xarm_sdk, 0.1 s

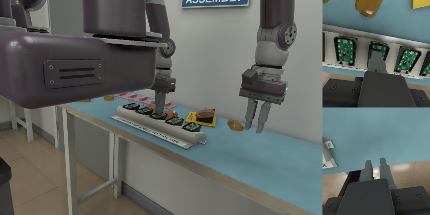R 372 -343 116, -1 1 -100, 1 -100 -1, 18. L 417 0 64, 1 0 -100, 0 -100 0, 0. Base. Camera -181 -448 302, 77 57 -30, 61 -79 8
right.set_servo_cartesian([372.4, -342.9, 116.5, -179.5, 0.3, 0.4])
right.set_gripper_position(164)
left.set_servo_cartesian([417.1, 0.4, 63.8, 179.8, -0.6, -0.2])
left.set_gripper_position(0)
base.move(0.0, 0.0, 0.0)

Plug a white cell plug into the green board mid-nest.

right.set_servo_cartesian([372.5, -343.0, 116.3, -179.5, 0.2, 0.4])
left.set_servo_cartesian([417.3, 0.2, 57.7, 179.8, -0.5, -0.2])
base.move(-0.1, 0.0, 0.0)
